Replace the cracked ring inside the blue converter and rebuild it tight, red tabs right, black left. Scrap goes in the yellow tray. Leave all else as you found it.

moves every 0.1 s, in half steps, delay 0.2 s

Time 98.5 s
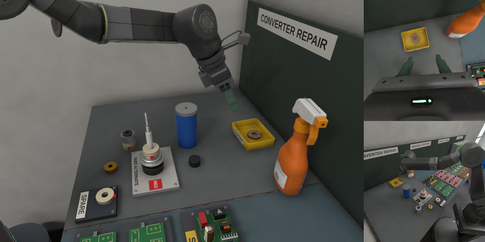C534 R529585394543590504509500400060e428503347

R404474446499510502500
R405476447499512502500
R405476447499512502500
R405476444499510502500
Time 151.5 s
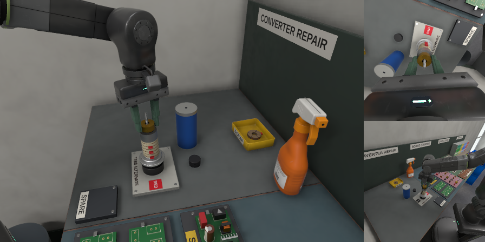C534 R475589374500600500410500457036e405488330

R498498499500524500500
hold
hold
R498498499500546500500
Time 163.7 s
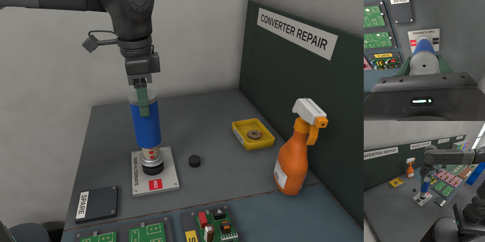C534 R475574374500600500481500598065e401486326

R498530499
R497528497
R497526497
R498524499
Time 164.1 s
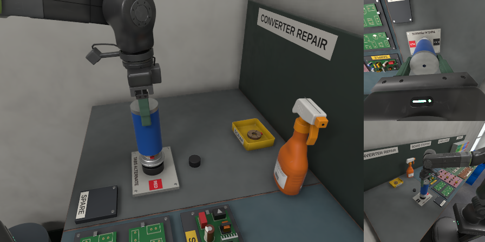C534 R475581374500600500481500598065e403487327

R498520499
R498518499
R497514497
R498506499
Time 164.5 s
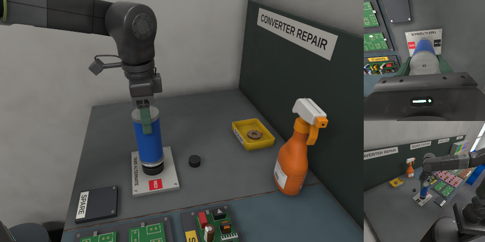C534 R475586374500600500481500598065e404487329

R498500499
hold
hold
R498500499500500500512
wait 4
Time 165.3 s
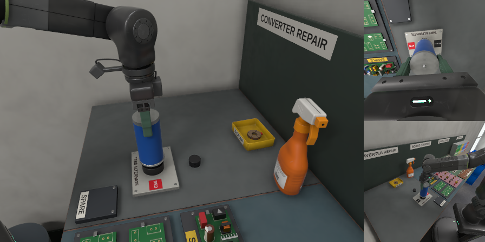C534 R475588374500600500481500598065e405487329

hold
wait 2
R497480500
R497460500
R497444497
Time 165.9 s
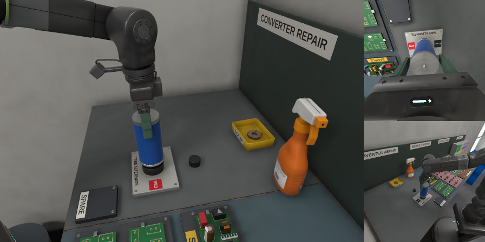C534 R475588374500600500481500598077e405488329

R501438498500496500473
R519434503500476500500
R539444507500454500500
R565486511500438500500
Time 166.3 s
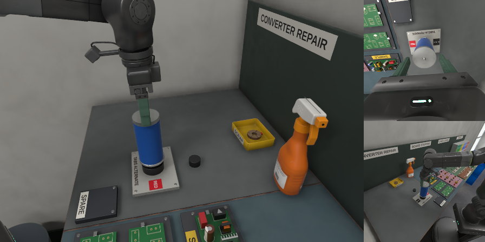C534 R475576374500600500478500598077e402486327

R582530515500428500500
R585558515500420500500
R578566514500418500500
R563576512500416497500
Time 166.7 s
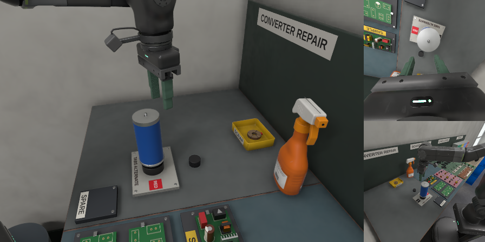C534 R488574376500600500441500581050e411490332

R549586508500416497500
R529594504501416498500
R514598502500420500500
R504598501501426498500
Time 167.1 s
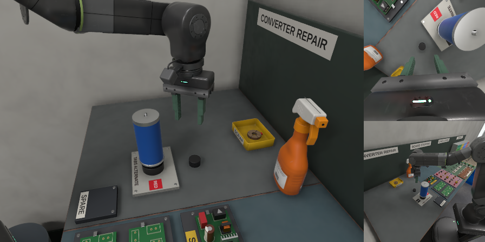C534 R502590379500600500405500531050e425498340

R500592500501436498500
R497570497501454498500
R496546499500472500500
R497520500498488499500
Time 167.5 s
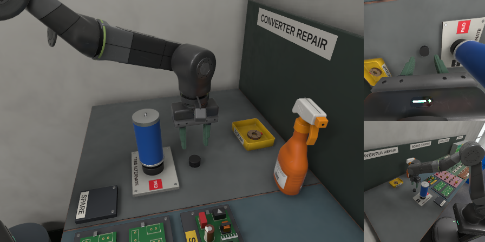C534 R505612380500600500403500477050e433505346

R498506499
hold
hold
hold
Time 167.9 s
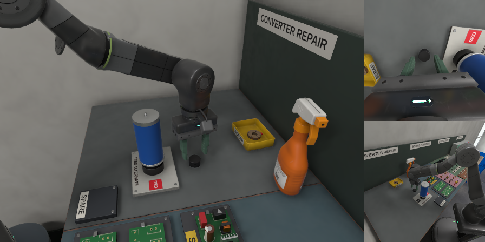C534 R504618379500600499407500464050e435507347

R497498500
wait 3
R497516500
R497534500
R499538502
R499528502
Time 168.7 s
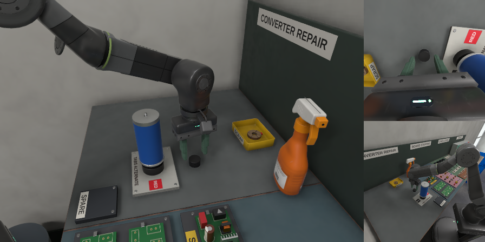C534 R504619379500600499406500465050e435507348

R497516500
hold
hold
hold
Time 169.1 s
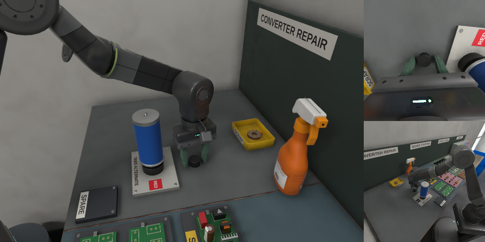C534 R504626380500600499406500465050e438510350

R498498499500498500460
R498498499500498500460
R498498499500500500460
hold
R498498499500500500460
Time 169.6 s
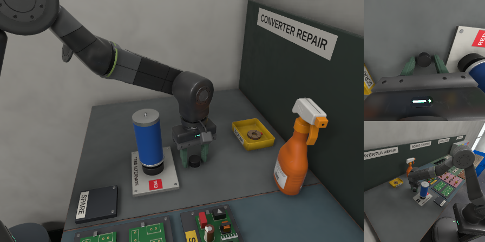C534 R504626380500600499407500464050e438510350

R498498499500500500490
R497498500501500498490
R497498500501500498490
hold
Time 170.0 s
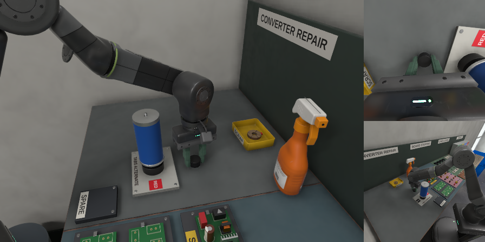C534 R504626380500600499407500464034e438510350

hold
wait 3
R498478499
R498454499500494500500
R497426497500474500500
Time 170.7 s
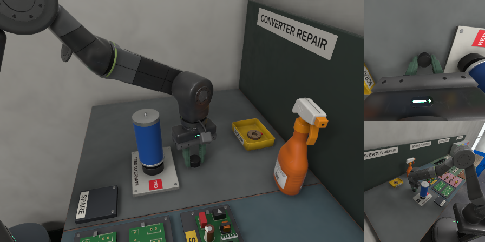C534 R504626380500600500407500464034e437510350

R497406500500452500500
R497392500500436500500
R496390499499428502500
R491390498499422502500
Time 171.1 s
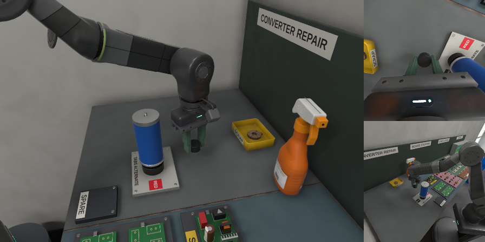C534 R504608380501600500419501442034e432504346

R483390496500418500500
R461398493500418500500
R440408487500418500500
R421426484500418500500
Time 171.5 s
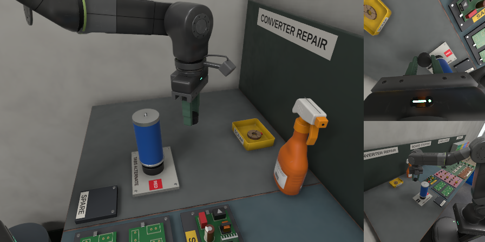C534 R502585379500600500465500406034e424498340

R408446481500420500500
R405472481499428502500
R414496481499436502500
R444520488500454500500
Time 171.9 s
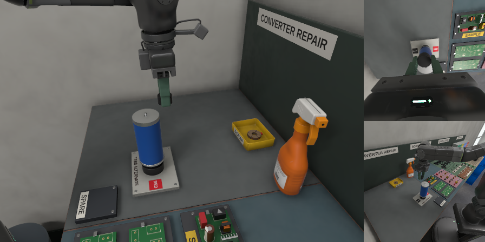C534 R482571375501600500530500405034e405487328

R476534495500474500500
R496526499499488502500
hold
hold
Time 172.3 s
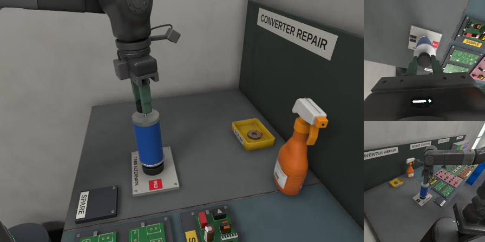C534 R474575374500600500551499414034e401486326

hold
R498504499
R500510500
R500512500
R498510499
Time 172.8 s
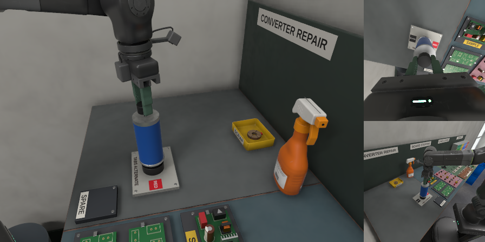C534 R474576374500600499552499415034e401486326

R498506499
hold
hold
R498500499503546500500
